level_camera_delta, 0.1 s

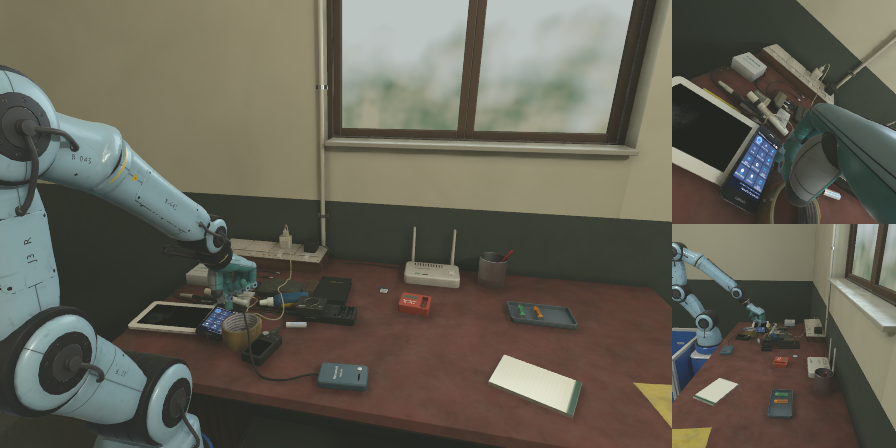R -260 509 878, 0 100 -1, 17 1 99, 0, tips 25 53 95, 21 57 148, 7 52 88, -12 48 79, -27 46 71. Camera 565, 0 33 95, 100 0 0

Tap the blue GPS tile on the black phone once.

R500526504501500500500t500500500i500500500m500500500r500500500l500500500
